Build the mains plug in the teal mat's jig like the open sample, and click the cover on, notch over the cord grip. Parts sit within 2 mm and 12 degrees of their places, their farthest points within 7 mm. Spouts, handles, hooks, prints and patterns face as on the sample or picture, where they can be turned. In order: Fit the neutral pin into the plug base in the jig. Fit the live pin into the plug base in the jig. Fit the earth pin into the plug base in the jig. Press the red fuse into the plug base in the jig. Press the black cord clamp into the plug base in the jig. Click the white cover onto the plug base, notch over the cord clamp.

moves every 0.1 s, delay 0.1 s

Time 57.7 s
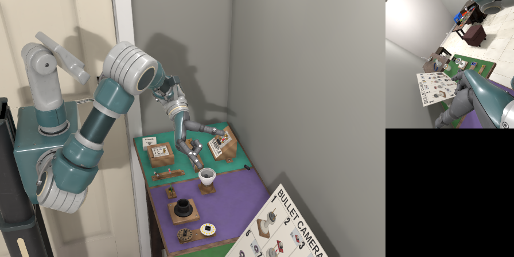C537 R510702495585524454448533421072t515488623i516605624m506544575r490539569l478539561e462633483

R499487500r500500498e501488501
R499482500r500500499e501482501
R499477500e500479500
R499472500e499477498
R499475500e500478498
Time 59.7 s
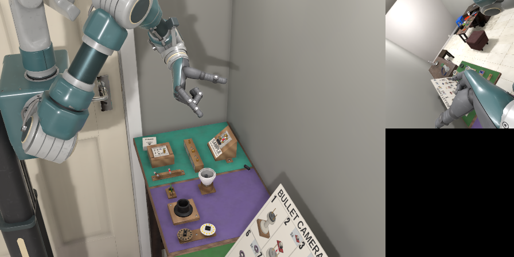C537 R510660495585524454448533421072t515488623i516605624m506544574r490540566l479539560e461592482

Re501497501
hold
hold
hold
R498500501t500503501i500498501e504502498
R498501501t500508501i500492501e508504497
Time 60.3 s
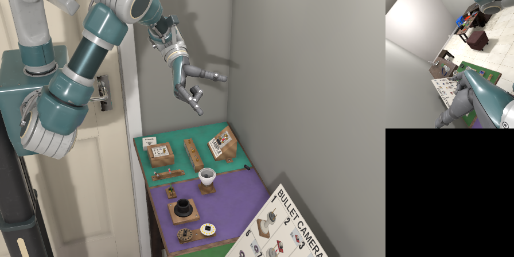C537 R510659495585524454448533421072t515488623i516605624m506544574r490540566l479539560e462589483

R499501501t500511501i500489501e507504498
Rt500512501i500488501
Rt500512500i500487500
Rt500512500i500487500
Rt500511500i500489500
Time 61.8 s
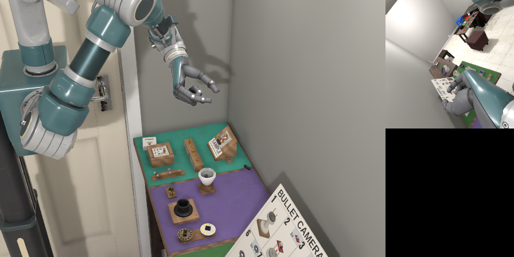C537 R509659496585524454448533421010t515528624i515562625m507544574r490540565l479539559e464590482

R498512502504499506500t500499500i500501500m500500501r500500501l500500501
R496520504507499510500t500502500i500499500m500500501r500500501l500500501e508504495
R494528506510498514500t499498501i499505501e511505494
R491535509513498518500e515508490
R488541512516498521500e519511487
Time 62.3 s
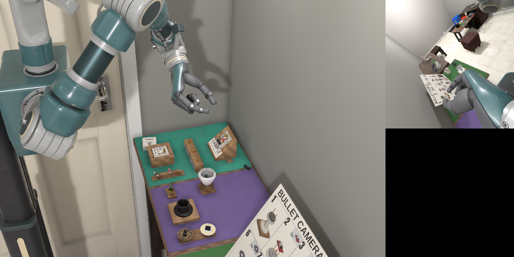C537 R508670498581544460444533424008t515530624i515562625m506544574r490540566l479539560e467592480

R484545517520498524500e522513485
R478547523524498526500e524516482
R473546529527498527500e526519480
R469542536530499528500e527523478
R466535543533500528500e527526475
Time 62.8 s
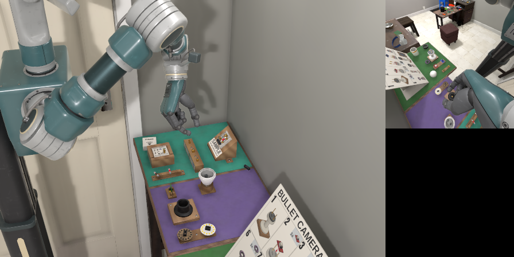C537 R496697511551586491431534436009t515529624i515564625m506544574r490540566l479539560e479600472

R466527549537503527500e527530473
R469518552539506525500e526533471
R474511551539509524500e525536470
R479507544539511523500e523540468
R485510533536514521500e521544466
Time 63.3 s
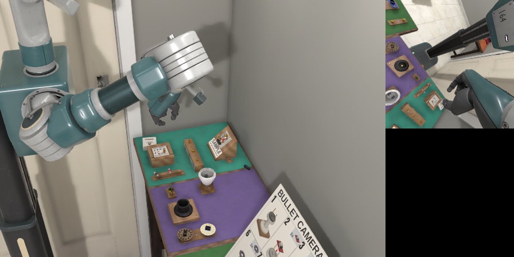C537 R478708542508583556409529471009t515529624i515564625m506544574r490540566l479539560e494619456

R490519519531518518500e518548465
R495527509526522514500e514550466
R502527507520526510500e510549469
R510520511514530508500e506550475
R518509517510532507500
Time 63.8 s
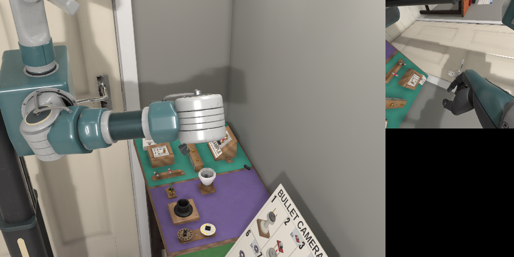C537 R479719550523555580403510522009t515529624i515564625m506544574r490540566l479539560e501644440

R526500518507533507500
R532495513506534508500
R535497505504534509500
R535501495501533509500e492541481
R534505487499531509500e489541482
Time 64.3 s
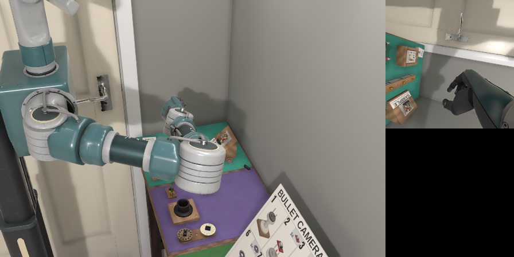C537 R496719554557555562429494570009t515529624i515564625m506544574r490540566l479539560e500662433

R531509480498530510500e488536482
R527511476497528509500e488531484
R522513473495525509500e487528486
R518514472495522509500e487524487
R514514472495519508500e488520488
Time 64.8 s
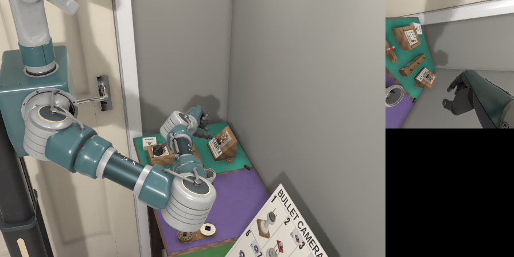C537 R511725539568569525474491596009t515529624i515564625m506544574r490540566l479539560e494680425

R510514474494516507500e489518490
R507512477495514506500e491513492
R504509481496511505500e493508494
R502507485496508503500e494507495
R501505490497506502500e496505497
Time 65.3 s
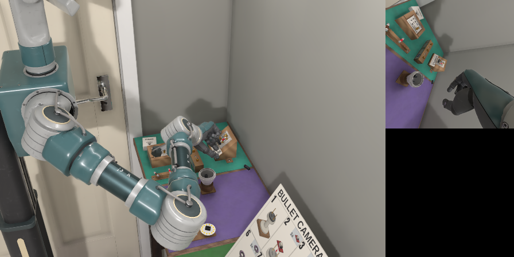C537 R516732525563578501501498600009t515529624i515564625m506544574r490540566l479539560e489688419

R500502496e498502498
Re499501499
hold
R498500501
hold
B500501503
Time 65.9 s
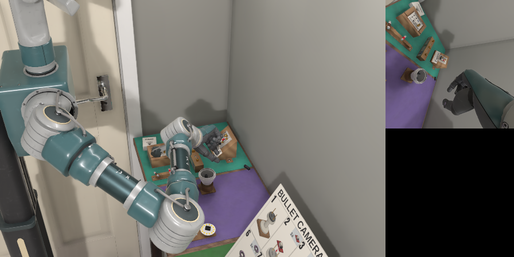C537 R516733523562579497504500600009t515529624i515564625m506544574r490540566l479539560e488690419

B499504514
B498509531
B497514548
B496518559
B496520565
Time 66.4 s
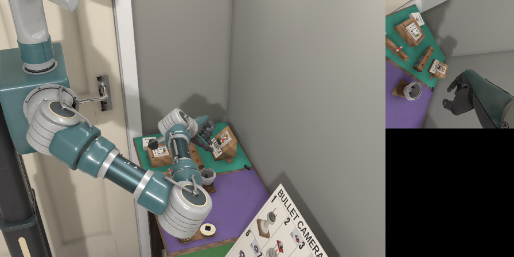C537 R510733540562579504494500600009t515529624i515564625m506544574r490540566l479539560e492690430

B496520564
B496517558
B496514546
B498509530
B499503512
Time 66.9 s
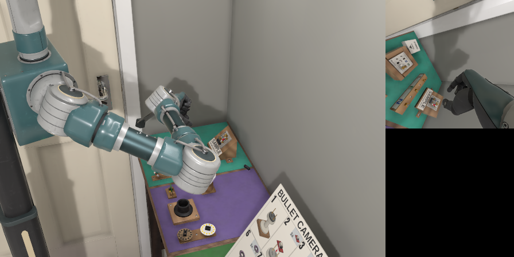C537 R492733572559579517473500596009t515529624i515564625m506544574r490540566l479539560e499690464

hold
hold
R499499500
hold
hold
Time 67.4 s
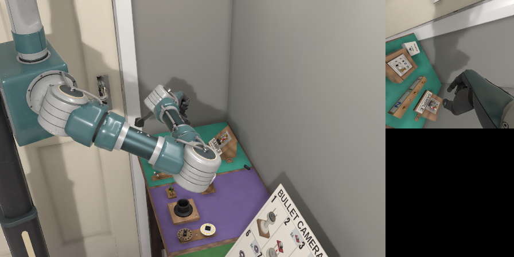C537 R493733572559579517472500596009t515529624i515564625m506544574r490540566l479539560e499690464

hold
hold
hold
R502504496t500502500i500499500
R507511491501500500500t501507499i501495499m500500499r500500499l500500499
R512519485502500500500t500502500i500499500m499500500r499500500l501500500
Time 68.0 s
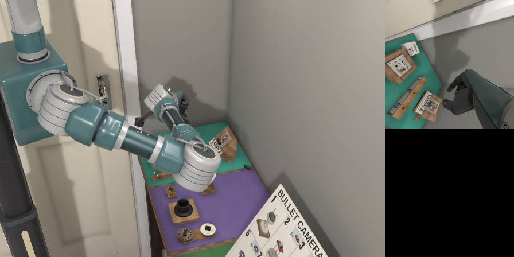C537 R493733572559579517472500596009t515530624i515564625m506544574r490540566l479539560e499690463

R515526481503500500500t500499500r500500501
R516532481m500500501r500500501
R514536483502500500500
R508537490
R502537496
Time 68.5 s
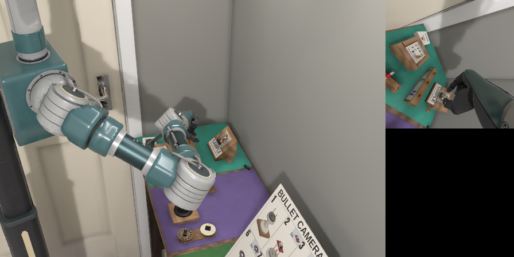C537 R501748563559578520472496596007t515531624i515563625m506544574r490540566l479539560e494694451

R499534500
R499529500
R499521500e495509502
R498514500e498505502
hold
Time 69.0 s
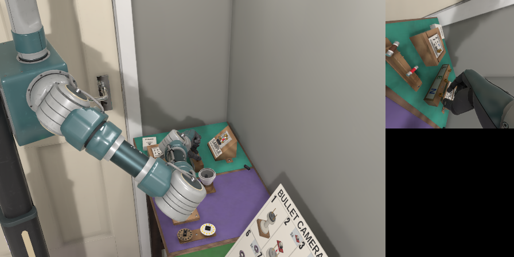C537 R502765561559578521472496596007t515531624i515563625m506544574r490540566l479539560e489702451

R499502500
hold
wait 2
R499501500t500505500i500496500
R499502500
R499502500t500505500
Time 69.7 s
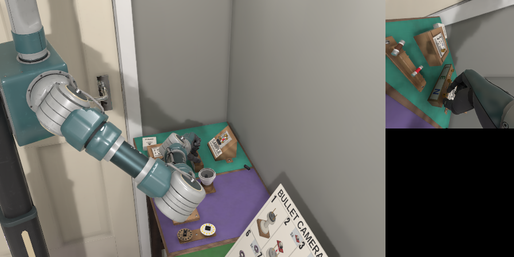C537 R502767561559578521472496596005t515533624i515561625m506544574r490540566l479539560e489703451

R499500500501500500500t500504500i501496500
Rt500504500i501496500
Rt500499500i501496500
Rt500502499i500498499
Rt501507497i501494497m500500498r500500498l500500498
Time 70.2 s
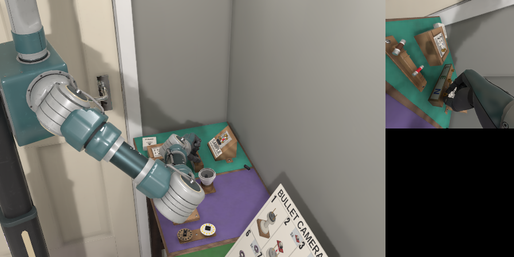C537 R502768561559578521472495596000t515535625i516557626m506544574r490540566l479539560e489703451

R499499500t501513496i501491496m500500497r500500497
R499494500m500500497l500500497
R498488500m500500497r500500497
R498482501t501510497m500500497r500500497l501501497
R498478501m500500497r500500497
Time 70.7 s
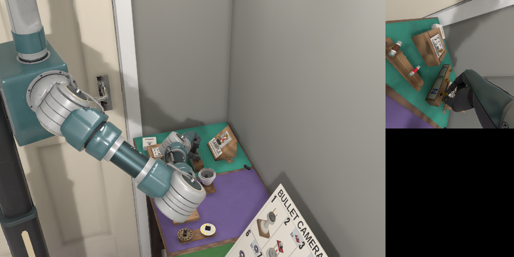C537 R502764561559578521472495596000t515538624i516557625m506544571r490540563l479539556e489702451

R493479503m500500497r500500497l501501498
R487484505m500500497r500500497l500500498
R476491509
R468497513m500500497r500501498l500500498
R460500516
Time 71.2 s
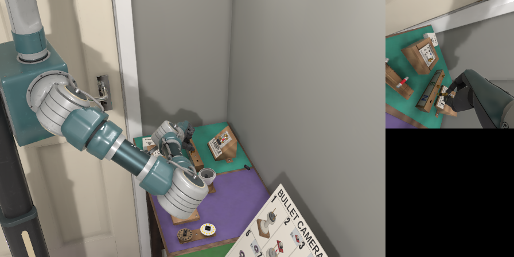C537 R493757565559578521472495596000t515538624i516557625m506544566r490540558l479540553e490702453

R457499517e493519522
R456499516m500501498r500501499l500501499
R458500516
R463501514
R470502511m500500499r499501499l500501499
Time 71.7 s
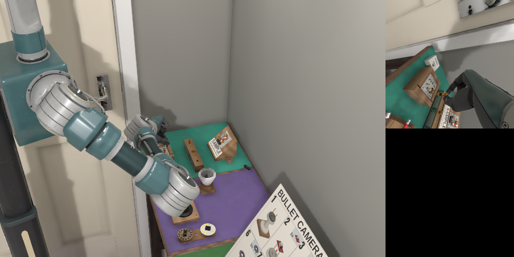C537 R473757573559578521472495596000t515538624i516557625m507545564r490541557l478541551e486711463

R481505507500500499500
R491508503
R496508501
R499507500
R499504500
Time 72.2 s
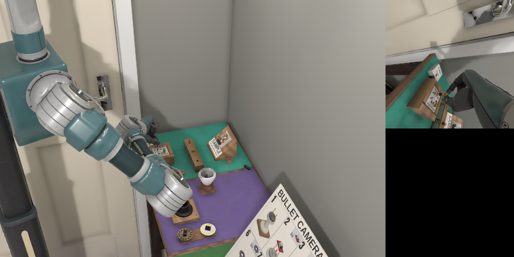C537 R466760575560577521472495596000t515538624i516557625m507545563r490542556l478542551e481717468

hold
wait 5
R499500501
R499501501500500501500
R499501501501500501500
R499500500
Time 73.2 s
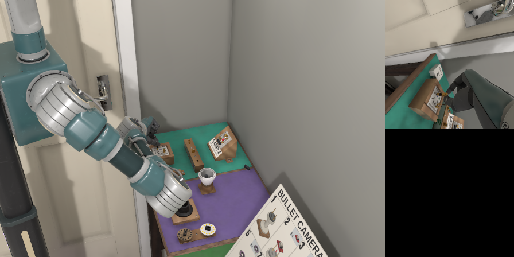C537 R467761575559578522472494596000t515538624i516557625m507545563r490542556l478542551e481717468

R499500500
R499502500
R499504501
R498505500
R499505500
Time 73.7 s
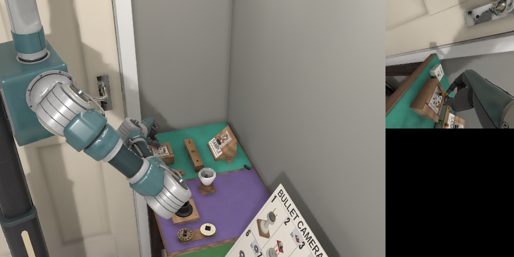C537 R467762575559578522472494596000t515538624i516557625m507545563r490542556l478542551e481718467

R499505500
R499505500
R498505501
R499505501e501498501
R499505500
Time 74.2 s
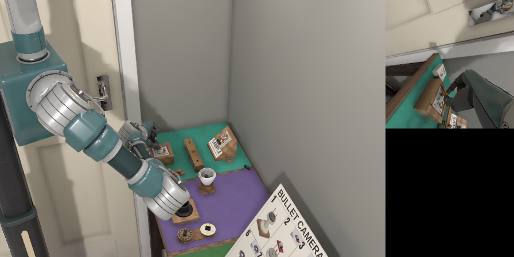C537 R466765575559578522472494596000t515538624i516557625m507545563r490542556l478542551e480719467

R499503500
hold
hold
R499500501t501508498i501493498r500501500
R499501501t500503499i500498499
R499500500t500499500i500501500r500499500
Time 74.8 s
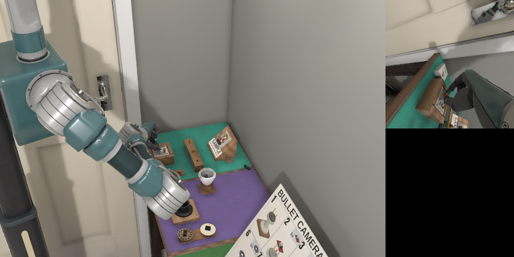C537 R467766575559578522472494596000t515538624i516557625m507545563r490542556l478542551e480718467

R498498500t500498500i500501500r500499500
R499495500t500498500i500501500
R499493501t500498500i500502500
R501492501t500497500i499503500
R505492502t500496500m500500502r500500502l500499501
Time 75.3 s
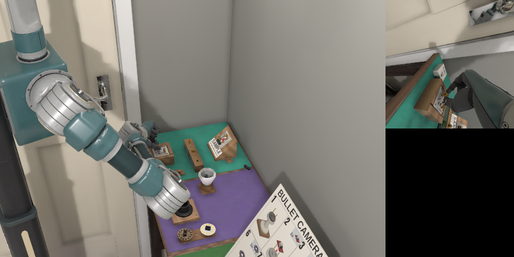C537 R467764575559578522472494596002t515535624i516559625m507545563r490542556l478542551e480718467

R515494506i499502500m500498504r500500504l500499503
R525498510499500500500i500502500m500499508r500499503l501498506
R533500513t500499500m500500505r500499506l500499504
R538500515t500499500m500500503r500499505
R539500515m500500502l500500502e515484510
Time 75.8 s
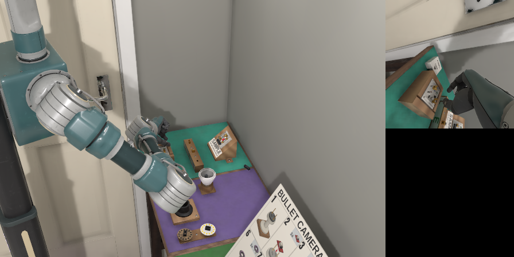C537 R477762579559578521472495596007t515531624i515563625m507544569r490541561l478540556e484714469

R536501514r500500502
R527506511499500500500m499500502r500500502
R518510508m499500502l501500502
R508511504m500500502
R501509501m500500502
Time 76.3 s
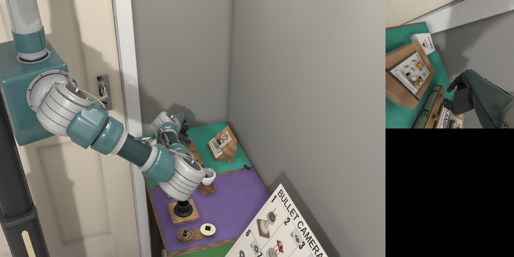C537 R495766586559579520473496596008t515531624i516563625m506543572r490540566l478540558e489708475

R499505500m500500502l500499501
hold
hold
R498500500
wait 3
R499500500500500499500t500504500i500496500
R499501500
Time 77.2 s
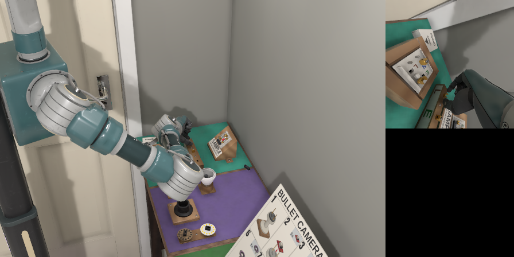C537 R495767586559578520472496596008t515531624i516563625m506543574r490540566l478539560e489709475

Rt500504500i500496500
Rt500504500i500496500
Rt500504500i500496500
Rt500502500i500497500
Rt501503499i501496499m500500499
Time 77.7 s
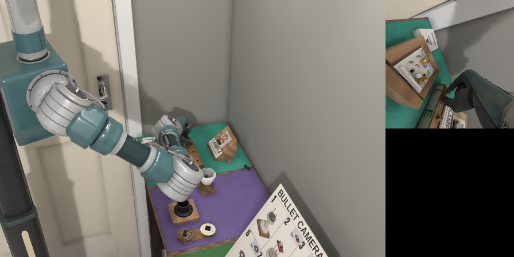C537 R495768586559578521472496596001t515535624i516558626m506543574r490540566l478539560e488710475

Rt501507497i501492497m500500497r500500497l501501498
R499499501t502511496i502489496
R499494501t501511496m500500497r500500497l501500497
R499488500t501512496m500500497r500500497l501500498
R499481500t501511497m500500497r500500497l500500498
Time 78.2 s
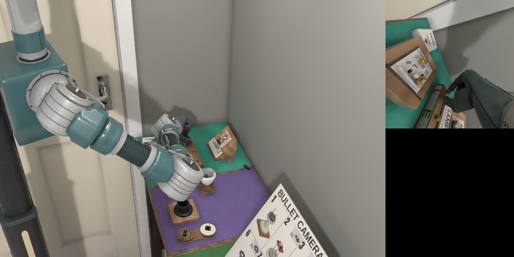C537 R495766586559578521472496596000t515536624i516557625m506544571r490540563l479539557e489709475

R498477499m500500497r500500497l500500498
R492477497
R485482493m500500497r500501497l500501498
R476490487
R468497482m500500497r500501497l500501498e494506487
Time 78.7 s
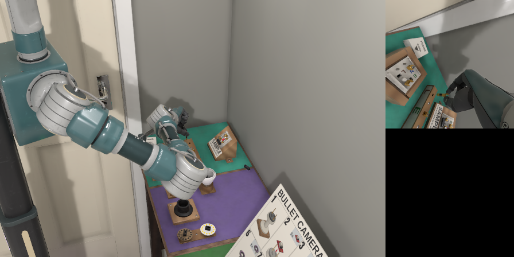C537 R489756582559578521472496596000t515536624i516557625m506544566r490541558l479540554e491706471

R462500479500500499500e492509486
R461500479m500500497r500501498l500501498
R463501480
R468501483
R479505489m500501499r499502499
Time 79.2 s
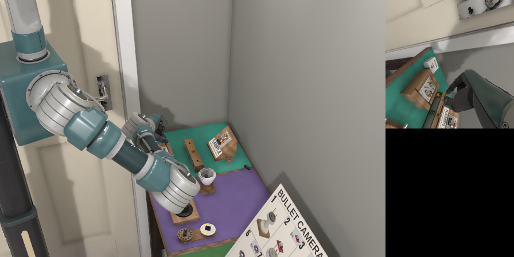C537 R471756572560577521472495596000t515536624i516557625m506544563r490542556l478542551e485712465

R488509495
R495509498
R498507500
R499504500
hold
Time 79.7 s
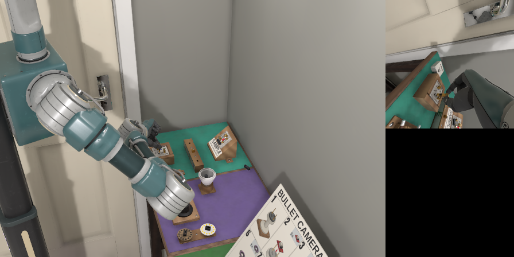C537 R468760570560577521472496596000t515536624i516557625m506545562r490543555l478542551e483715464

hold
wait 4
R499501500501500500500
R499501500502500501500
R499502500
R499502500501500500500
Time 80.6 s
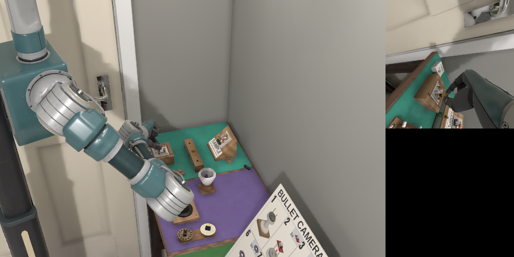C537 R468760570559578522472494596000t515536624i516557625m506545562r490543555l478542551e482715463

R499503500
R499503500
R499504500
R498504501
R498504501t502511496
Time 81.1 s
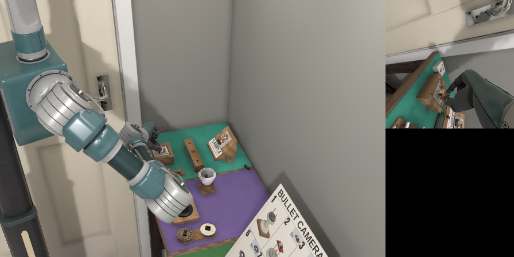C537 R468762570559577523472493596000t515536624i516557625m506545562r490543555l478542551e481715462

R499505500
R499505500
R499505500
R498505500
R498505500
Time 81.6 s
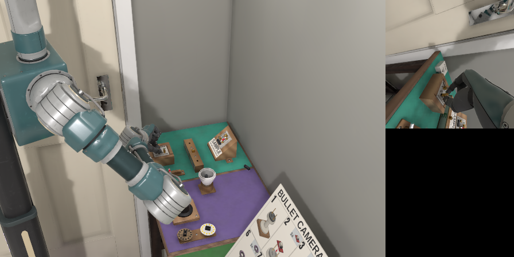C537 R468765570559577523472493596000t515537624i516557625m506545562r490543555l478542551e481716462

R499504501
hold
hold
hold
R499500500t501505498i501495498
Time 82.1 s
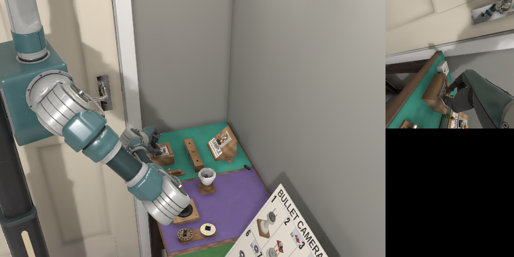C537 R468766570559577523472493596000t515537624i516557625m506545562r490543555l478542551e480717462

Rt500501500i500499500
Rt500499500i500501500
R499499499t500498500i500502500
R499495499t500498500i500502500e505495500
R499491500t500497500i499503500
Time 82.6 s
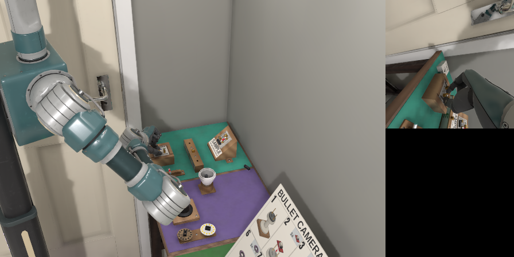C537 R468766569559577523472493596003t515534624i516559625m506545562r490543555l478542551e480717462

R503489501t500498500i499503500m500500501r500499501l500500501
R508490502t500498500m500499505r500498504l501498503
R519494503i500502500m500499504l500499503
R529498504499500500500m500499507r500498506l501498505
R537499505r500500504l500500503
